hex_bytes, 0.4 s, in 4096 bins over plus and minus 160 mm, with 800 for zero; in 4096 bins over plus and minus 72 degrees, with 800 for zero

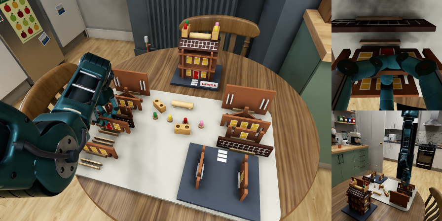R -229 493 428, 1 100 -1, 69 -1 -72, 1, tips 0 -5 151, 5 3 150, -13 8 153. Base. Camera 588, -4 74 68, 100 5 0

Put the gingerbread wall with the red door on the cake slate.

9B2B896D07C47F680BB83800800800800800800800800800800800800
